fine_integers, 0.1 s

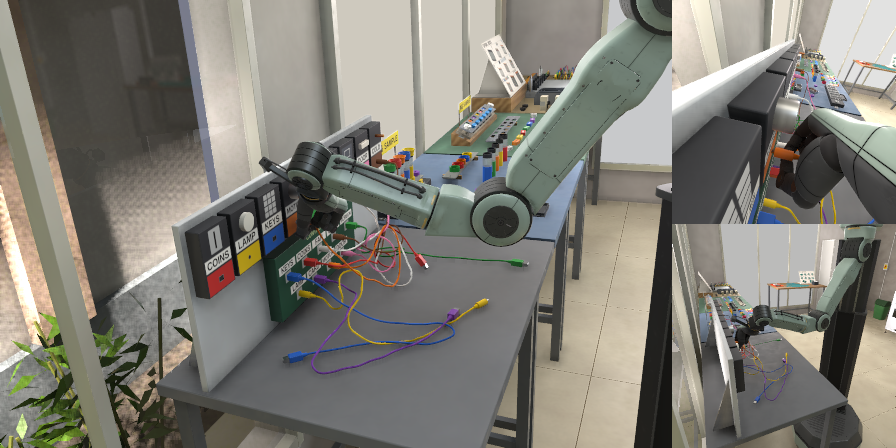R 537 -454 1038, 28 -33 -90, -78 -63 -2, 0, tips 21 52 127, 25 64 129, 8 54 75, -13 52 67. Base. Camera 825 767 1550, -26 -89 -36, -95 31 -8
53665,-45437,103839,26182,-12547,6047,0,2121,5180,12688,2514,6382,12945,791,5449,7510,-1335,5199,6747,0,0,0

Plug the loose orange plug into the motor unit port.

54256,-45995,103726,26241,-12551,5950,6,2571,6873,11662,2899,4794,11908,802,5413,7634,-1334,5143,6737,10,0,0
